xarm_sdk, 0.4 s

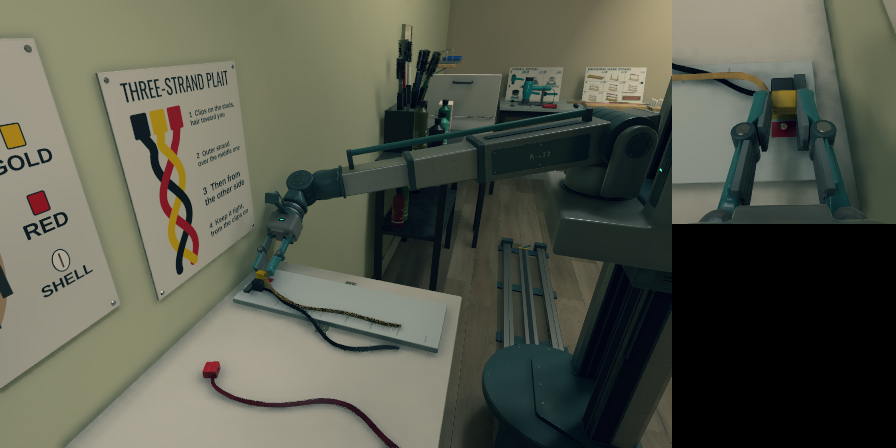R 729 458 829, 0 88 -48, 100 0 0, 21. Base. Camera 313 1060 1271, 34 -83 -43, -93 -37 -2
arm.set_servo_cartesian([729.4, 457.7, 828.6, 179.6, -61.1, 90.4])
arm.set_gripper_position(184)
base.move(0.0, 0.0, 0.0)

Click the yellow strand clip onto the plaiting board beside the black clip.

arm.set_servo_cartesian([728.9, 460.3, 827.2, 180.0, -59.8, 90.3])
arm.set_gripper_position(3)
base.move(0.0, 0.1, 0.0)
